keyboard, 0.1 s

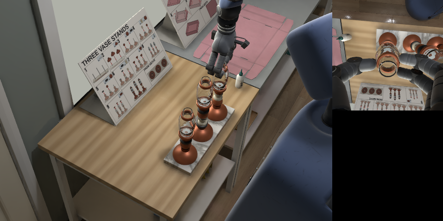R 209 1134 1233, 0 100 0, -51 0 -86, 40, tips 0 -33 158, 15 30 160, -15 29 160. Base. Camera 1399, 0 74 67, 100 -1 0

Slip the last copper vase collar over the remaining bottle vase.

> a2 r15 w2 z16 thumb 0 -3 5 index 0 7 9 middle 0 7 9
